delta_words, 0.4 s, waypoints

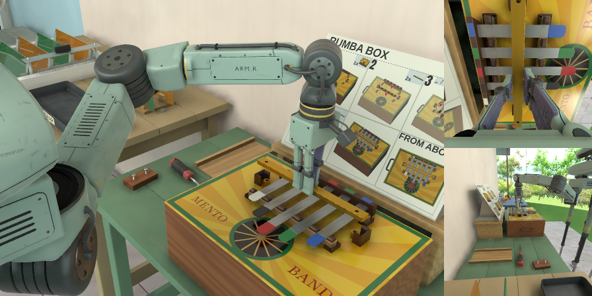R 171 505 747, -1 100 0, -76 -1 -65, 20. Base. Camera 737, 0 50 87, 100 0 0

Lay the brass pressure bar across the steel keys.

R right 3 down 15 tipaway 0 close 19 B500500500
